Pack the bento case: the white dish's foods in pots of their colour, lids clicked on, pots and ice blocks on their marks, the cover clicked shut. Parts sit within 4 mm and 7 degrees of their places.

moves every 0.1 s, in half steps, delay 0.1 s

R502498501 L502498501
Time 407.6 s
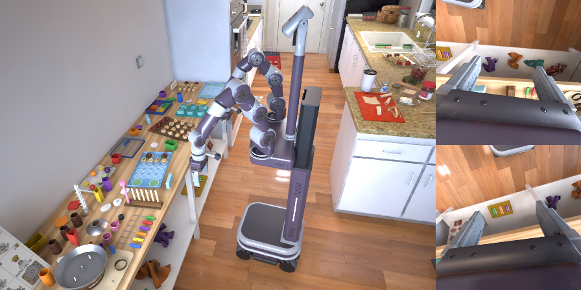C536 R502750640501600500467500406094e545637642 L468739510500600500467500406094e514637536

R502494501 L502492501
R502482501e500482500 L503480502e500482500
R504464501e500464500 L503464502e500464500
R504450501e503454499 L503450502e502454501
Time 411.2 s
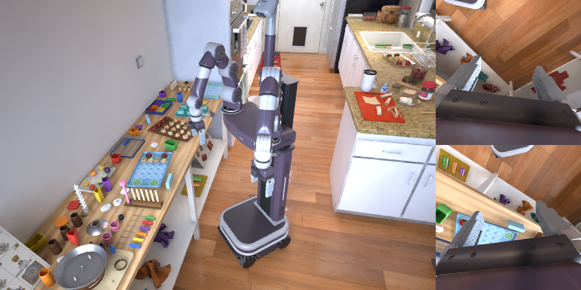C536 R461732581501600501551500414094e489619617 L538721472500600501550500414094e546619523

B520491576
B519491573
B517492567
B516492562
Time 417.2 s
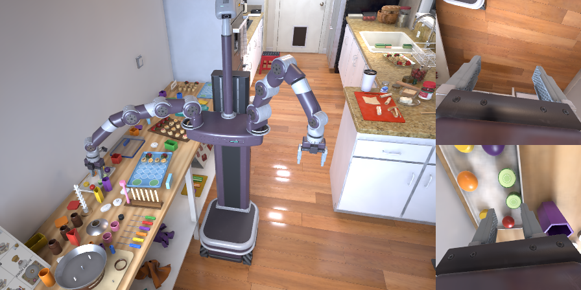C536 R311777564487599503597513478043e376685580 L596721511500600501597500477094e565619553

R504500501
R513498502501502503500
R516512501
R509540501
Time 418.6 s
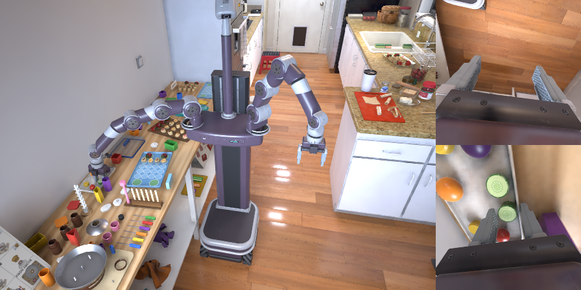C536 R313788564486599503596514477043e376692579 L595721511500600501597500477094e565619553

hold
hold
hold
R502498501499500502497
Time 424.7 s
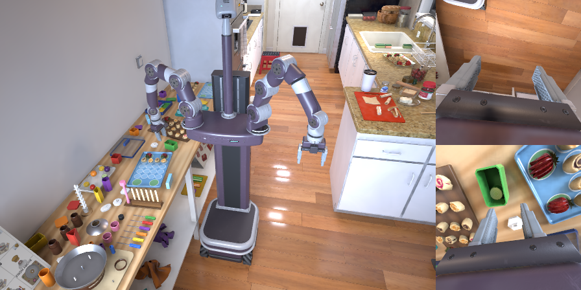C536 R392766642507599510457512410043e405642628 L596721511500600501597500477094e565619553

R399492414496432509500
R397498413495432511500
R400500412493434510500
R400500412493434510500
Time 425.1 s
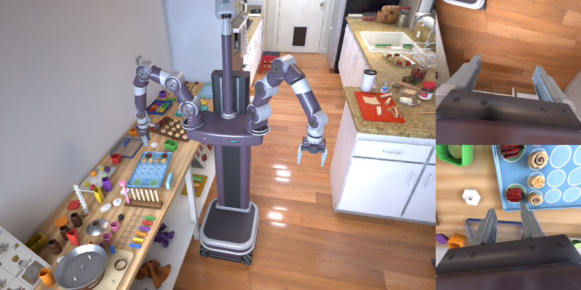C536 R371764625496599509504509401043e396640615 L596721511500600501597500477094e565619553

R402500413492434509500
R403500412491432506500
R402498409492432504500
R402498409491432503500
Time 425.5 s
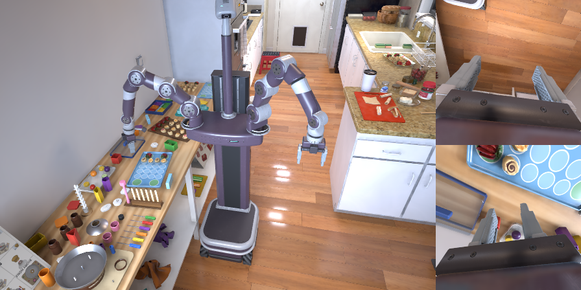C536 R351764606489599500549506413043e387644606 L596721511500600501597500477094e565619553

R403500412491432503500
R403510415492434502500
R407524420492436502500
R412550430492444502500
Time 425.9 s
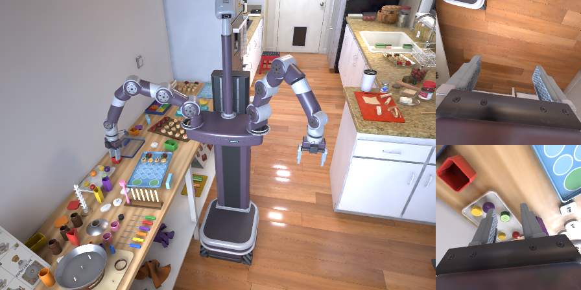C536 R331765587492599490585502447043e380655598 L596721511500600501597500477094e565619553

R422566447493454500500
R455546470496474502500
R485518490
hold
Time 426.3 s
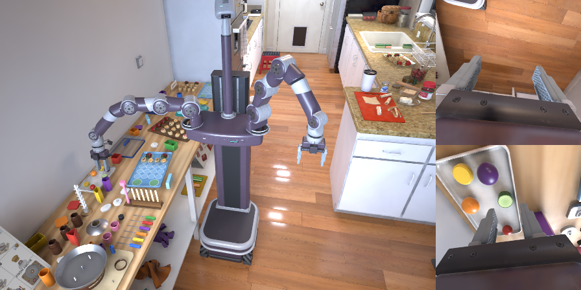C536 R316776576498599484597499477043e373678593 L595720511500600501597500477094e565619553

R503496502499500502500
hold
hold
R497516501500490500496
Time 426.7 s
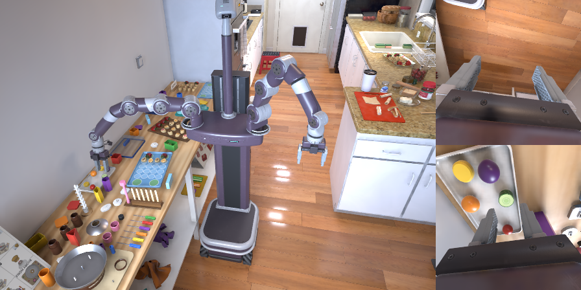C536 R315776575496598483597500477043e373678593 L596721511500600501597500477094e565619553

R497532501500480500500
R497540501500484500500
R499540502
R501534503
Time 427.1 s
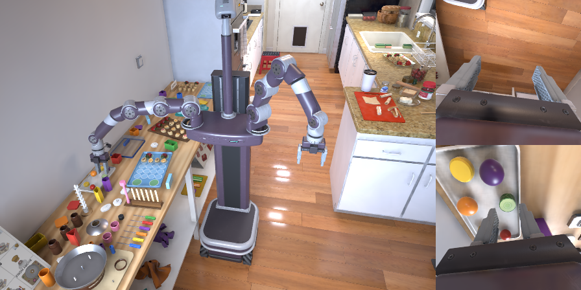C536 R315782575498598483599499487039e372686593 L595720511500600501597500477094e565619553

R502524501
R502510501
hold
hold
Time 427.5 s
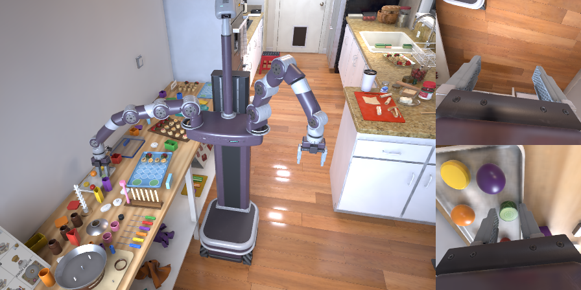C536 R314788576498598483599499487039e372692593 L595720511500600501597500477094e565619553

hold
R502500501500500500497
hold
R502500501499500502497
hold
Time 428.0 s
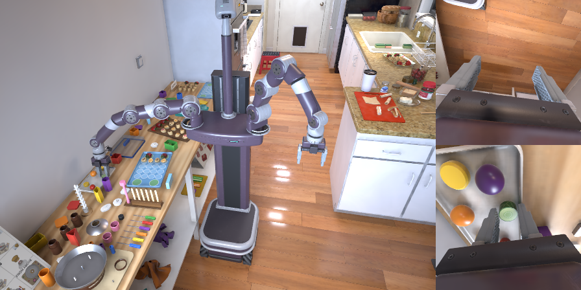C536 R315788576498598483599499487036e372692593 L596721511500600501597500477094e565619553

R502500501500500500497
hold
hold
hold
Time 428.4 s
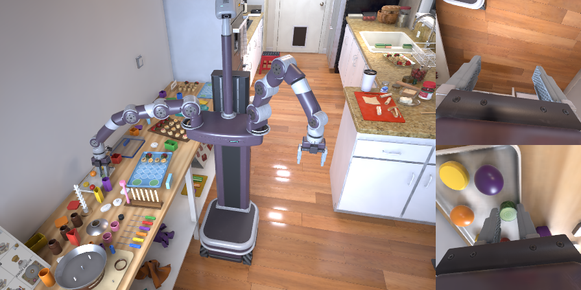C536 R315788576498598482599500487031e372692594 L596721511500600501597500477094e565619553

R502482501
R502450501
R518428510500498500500
R554428527500492500500
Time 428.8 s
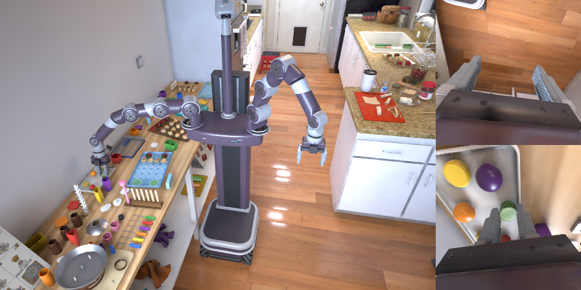C536 R314783576498598482599500487031e372687594 L595720511500600501597500477094e565619553

R582444546500488500500
R594464557500488500500
R594482564501488498500
R595492567501488498500
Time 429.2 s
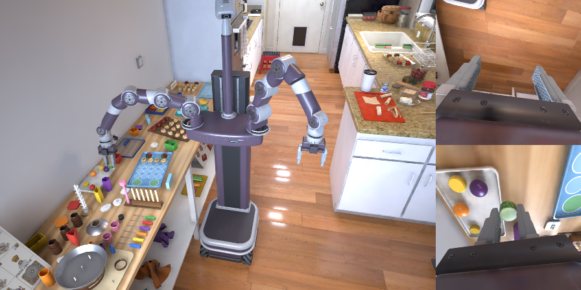C536 R329772584498598482600501493031e377664598 L596721511500600501597500477094e565619553

R595498567501486498500
R596500568501486498500
R595500570501488498500
R595500570499488497500
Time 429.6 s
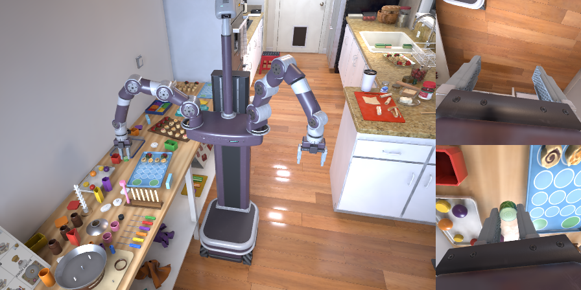C536 R348771599500598482600501503031e382653608 L596720511500600501597500477094e565619553

R596500568499488497500
R596500568501486498500e525480556 Le500502500
R594500569503486499500
R594502569501488498500
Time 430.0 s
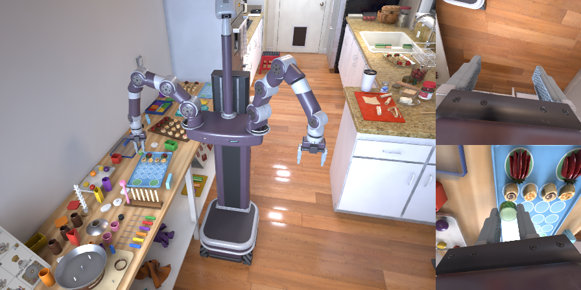C536 R365771612501598482599501510031e388648619 L596721511500600501597500477094e565619553

R595502567501488498500
R596502568501488498500
R596502568501488498500e565498554 Le500498500
R596502568501486498500e574502548 Le501498498
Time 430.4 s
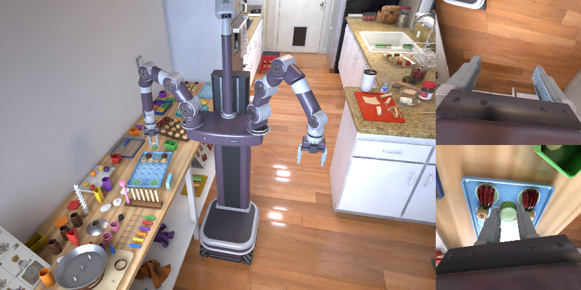C536 R387771628503598482598501520031e397646633 L596720511500600500597500477094e565619553

R595500567504488498500e574502544 Le499498497
R595500567504490498500e574502544 Le500498500
R574500551e557500534
R538500526e526500518
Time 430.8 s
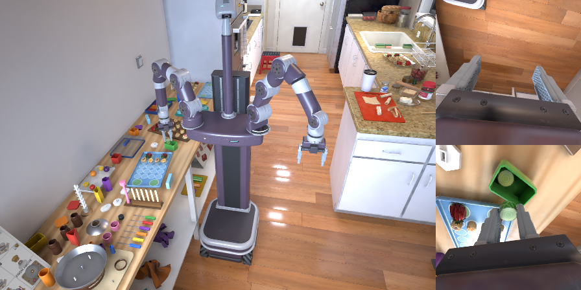C536 R404771641504598483596501528031e414646643 L596721511500600500597500477094e565619553

Re504500505
R500502500501498498500
hold
hold
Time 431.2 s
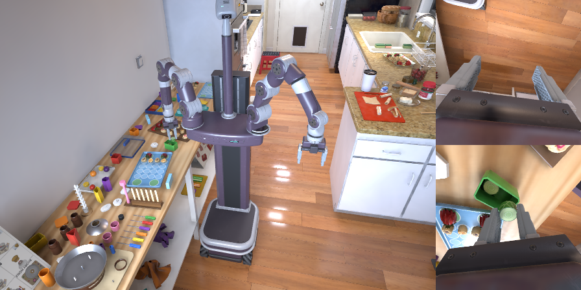C536 R411771646505598483596500529031e417646645 L596721511500600500597500477094e565619553

R494518498501500498500
R489536495
R492534494
R494520498
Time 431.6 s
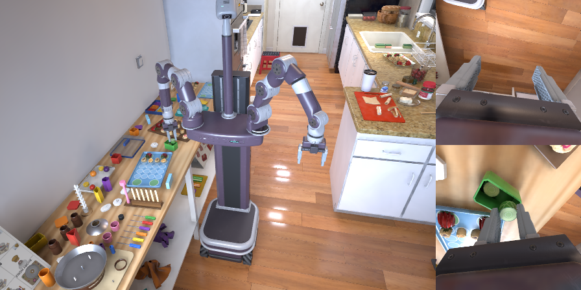C536 R411774646506598484595499530031e415650646 L596721511500600500597500477094e565619553

R498510499
R501502498
hold
hold
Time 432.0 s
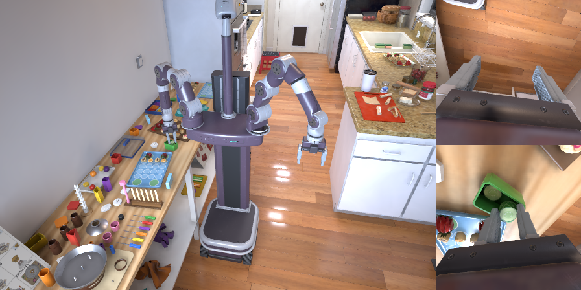C536 R410778646506598484595499530031e414653647 L596721511500600500597500477094e565619553

R500498500500500500516
hold
hold
hold
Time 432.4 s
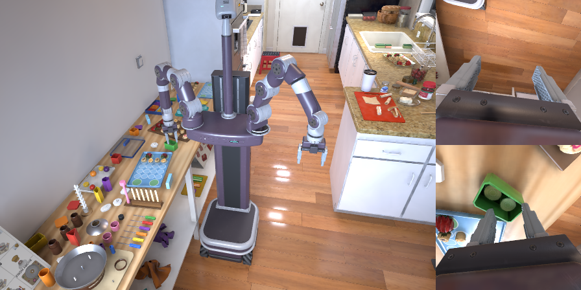C536 R410778646506599484595499530047e414653646 L596721511500600500597500477094e565619553

R495494497498504499500
R471458482498524499500
R442422465496546499500
R415426447494556501500
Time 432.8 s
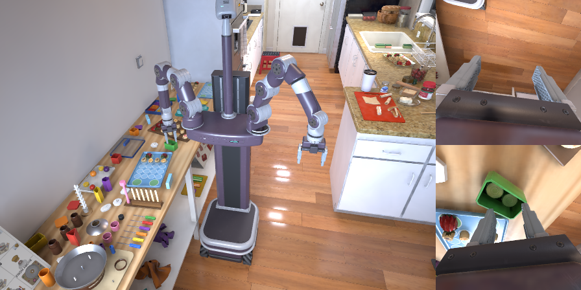C536 R409777645506598483596499527047e414650644 L596721511500600500597500477094e565619553

R398452437493558500500
R386476432492558502500
R382490432492558504500
R381498433492560504500
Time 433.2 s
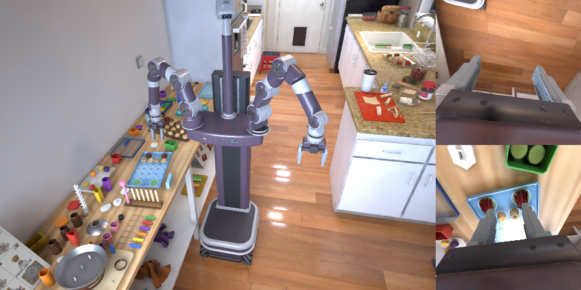C536 R390764634499598480599499486047e408641632 L596721511500600501597500477094e565619553

R381498433492560504500
R382496432494558505500
R384496433495558507500
R383496434495560507500
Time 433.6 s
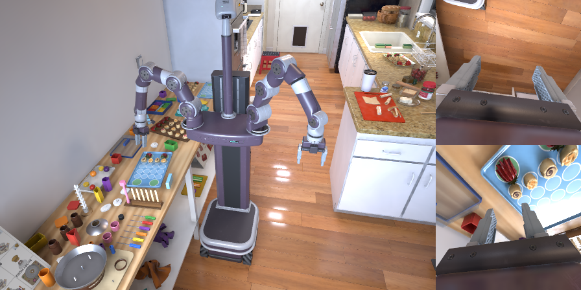C536 R362764617486597480581499441047e398644621 L596720511500600500597500477094e565619553

R383496434494558505500
R380496435495558507500
R383496437497558508500
R392496441497554508500
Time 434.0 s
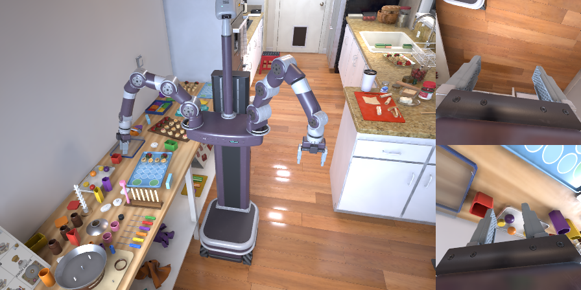C536 R338764604476596486549499413047e387648609 L596721511500600501597500477094e565619553

R405496447497548508500
R404500449499550509500
R396512446500554507500
R392534448500554507500
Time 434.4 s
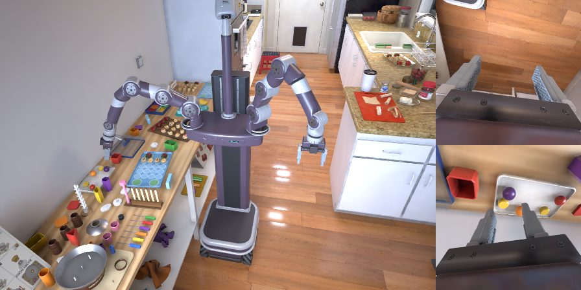C536 R317764592469595496513500401047e380656598 L596721511500600501597500477094e565619553

R400560458500546507500
R424562470500534507500
R463534487
R491506496499504504500
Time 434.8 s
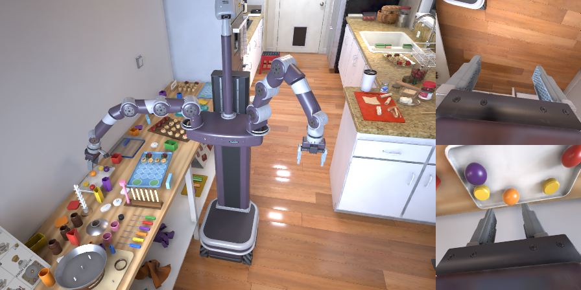C536 R297775582467594507480500402047e373682589 L595721511500600501597500477094e565619553

hold
hold
hold
R499532502502500501500
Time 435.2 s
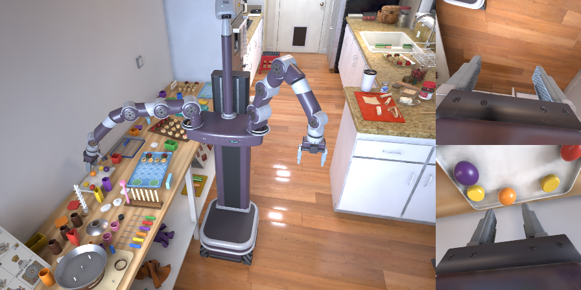C536 R296776581465594507478500402047e373684588 L596721511500600501597500477094e565619553

R498562503
R499560502
R501536503
R502514501
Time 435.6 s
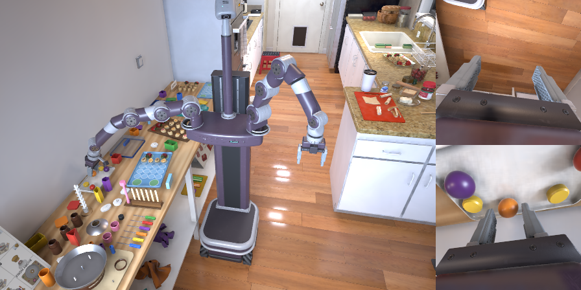C536 R295786582465593508478501402047e373695588 L595720511500600501597500477094e565619553

R503502502
hold
hold
hold
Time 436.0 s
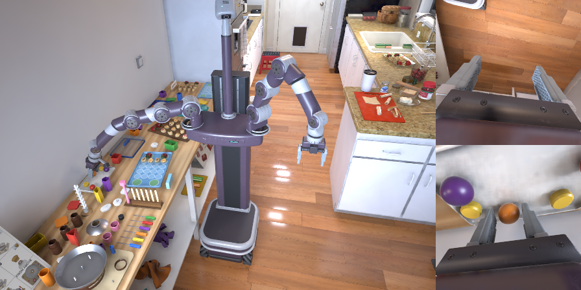C536 R295788582465593508478500402047e373697588 L596721511500600501597500477094e565619553

hold
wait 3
R503496499500500500497
R503496499500500500496
R502498501500500500497
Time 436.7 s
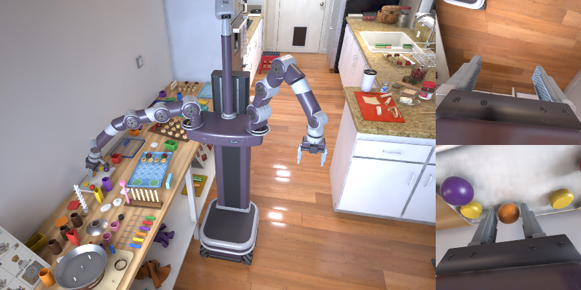C536 R295788582465593508478500402043e373697588 L595721511500600501597500477094e565619553

hold
R502498501500500500497
hold
R502496501499500502497
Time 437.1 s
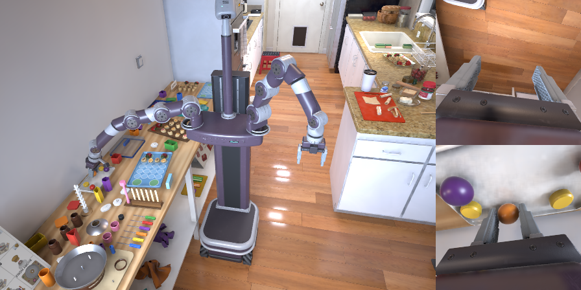C536 R295788582465593508478501402038e373697588 L595721511500600501597500477094e565619553

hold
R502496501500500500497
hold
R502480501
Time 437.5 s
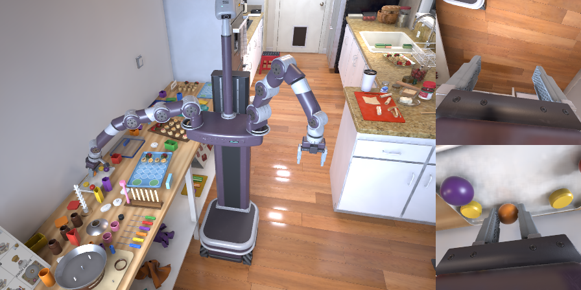C536 R295787582465593508478500402035e373696588 L595721511500600501597500477094e565619553

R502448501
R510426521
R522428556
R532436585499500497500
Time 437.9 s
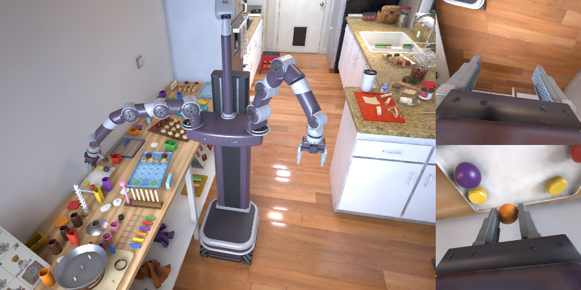C536 R296777585465593508478500402035e373686589 L595721511500600501597500477094e565619553

R537448598499500494500
R535460604499502494496
R538476608501502496508
R538488608501500496500
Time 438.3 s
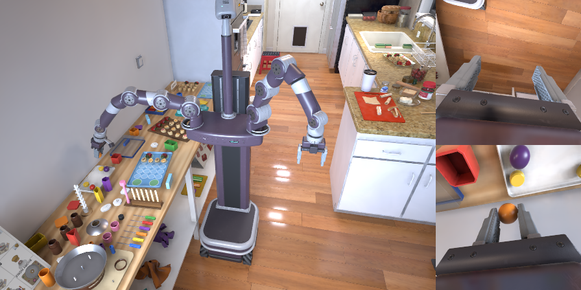C536 R303767605467594507478500402034e375669601 L596721511500600501597500477094e565619553

R539496609499500497508
R538498608499500497500
R539498609
R539498609501500496500
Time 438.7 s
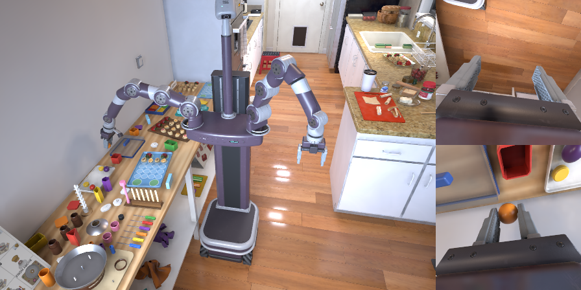C536 R310767628469595507478500402034e377663615 L596720511500600501597500477094e565619553

R538498608
R538500608499500497500
R539498606499500497500
R539498606501502496500
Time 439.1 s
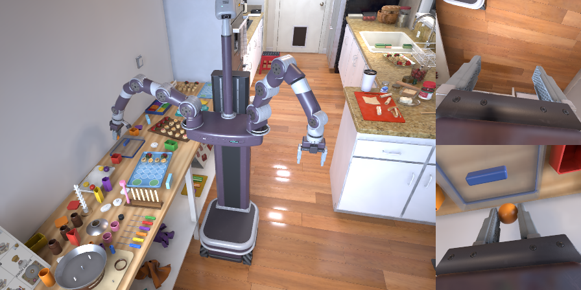C536 R317767649471595506478500402034e381663629 L596720511500600500597500477094e565619553

R538498608
R536498607501500498500
R537500605499500497500
R537508605
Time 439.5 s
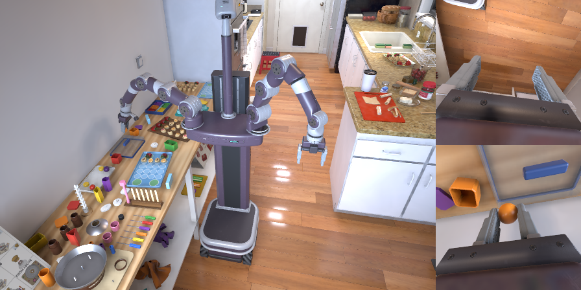C536 R324767672473596506478500402034e386666642 L596720511500600500597500477094e565619553

R537520602501500498500
R529520578501500498500
R516510537
hold
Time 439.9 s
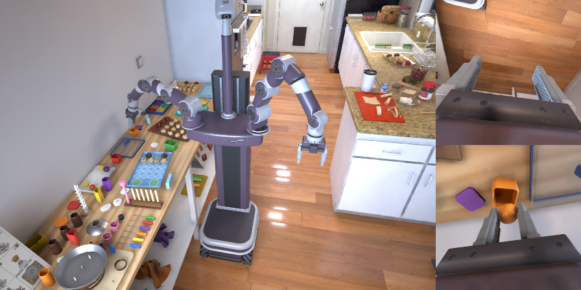C536 R331771694474597504478499402034e391676654 L596720511500600500597500477094e565619553

hold
hold
hold
hold
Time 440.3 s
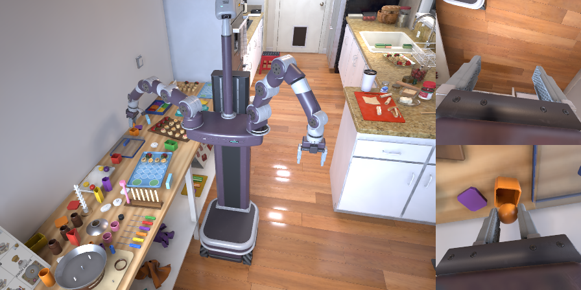C536 R331771694474597505478499402034e391676654 L596720511500600500597500477094e565619553

R499498497
hold
hold
hold
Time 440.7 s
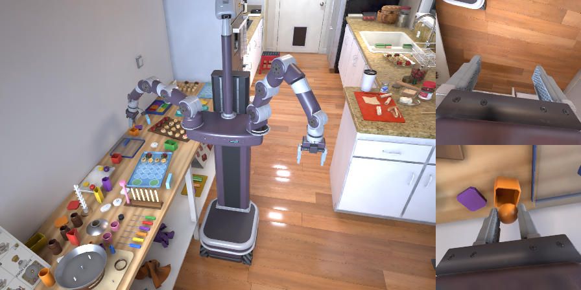C536 R331771694474597505478499402034e391676654 L596720511500600500597500477094e565619553

R500522500
R500544500503502499500
R500540500
R500520500
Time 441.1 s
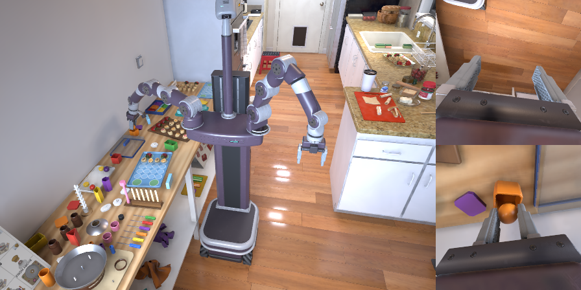C536 R331776694475597506478500403034e390681654 L596720511500600500597500477094e565619553

R501508498
hold
hold
hold
R501498498500500500513
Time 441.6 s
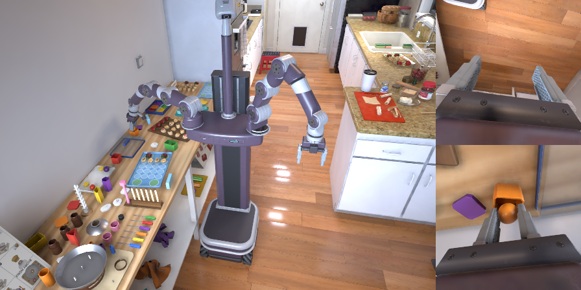C536 R331779694475597507477501403034e390683654 L596720511500600500597500477094e565619553

hold
hold
hold
R503492495500498500500
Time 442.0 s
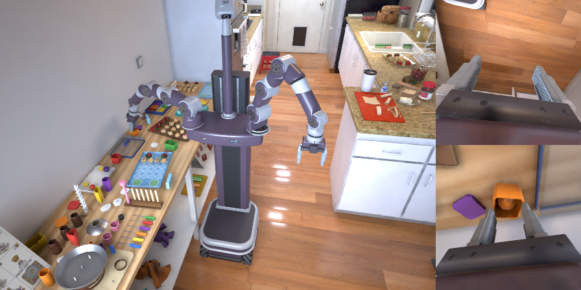C536 R331779694475597506477501403047e390683654 L596720511500600500597500477094e565619553

R506462470499494497500
R505434443499488494500
R503428422499486494500
R498442407499486494500
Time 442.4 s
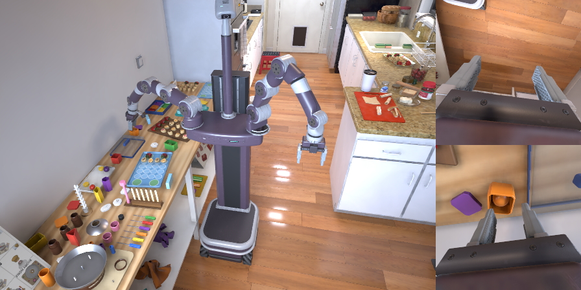C536 R331772688476597505482501402047e389674651 L596720511500600500597500477094e565619553

R491464397500484493500
R484484392500484493500
R481494393499486494500
R481498393499486494500
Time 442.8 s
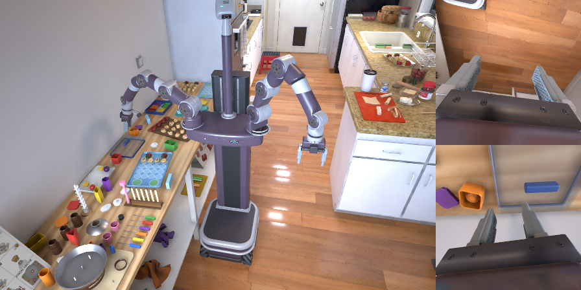C536 R330763668480598503493502400047e387661640 L596721511500600500597500477094e565619553

R482498391499484494500
R481498393501484496500
R481498390501484496500
R481498393502486494500
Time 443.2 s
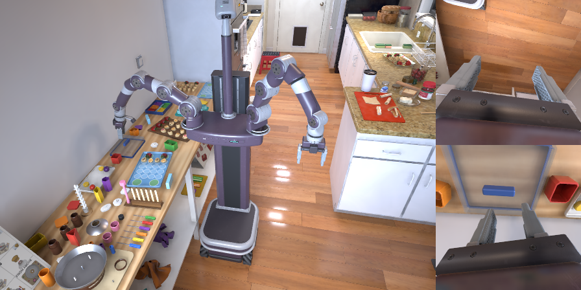C536 R327763648483598502502502400047e383658628 L596720511500600500597500477094e565619553

R481498393500486493500
R480498394499484494500
R480500394501484496500
R482502396501486496500
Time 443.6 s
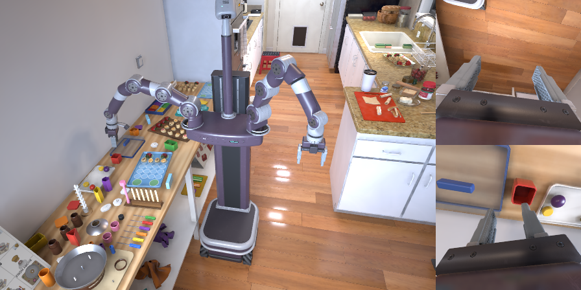C536 R322763622487599502515503401047e380658614 L596720511500600500597500477094e565619553

R480514399501486496500
R474530407501486496500
R469552418499488497500
R468562437500490500500
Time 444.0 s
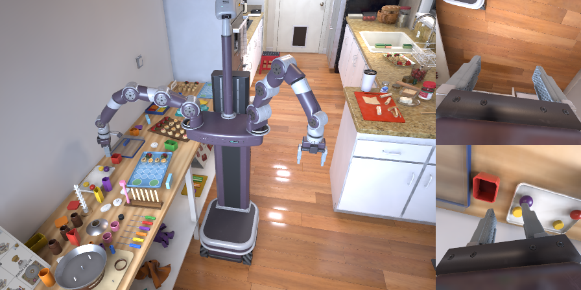C536 R318766603491600502524504403047e376665601 L596721511500600501597500477094e565619553

R480544465500494500500
R495516489
hold
hold
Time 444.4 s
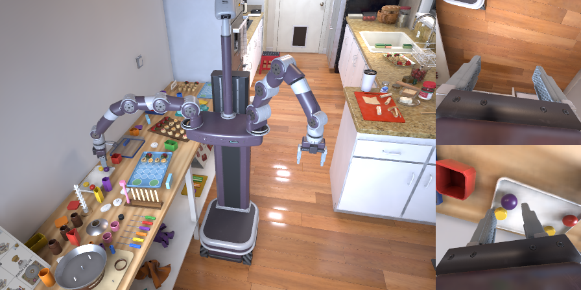C536 R313776591492600502530504405047e373677596 L595720511500600501597500477094e565619553

hold
hold
R499498504
hold
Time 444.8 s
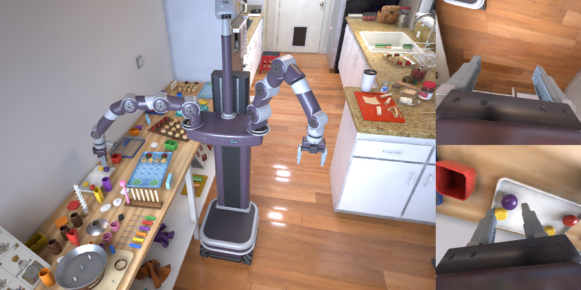C536 R313776591492600502530504405047e373676596 L596721511500600501597500477094e565619553

hold
hold
R501524498500500500495
R499546497499502502500
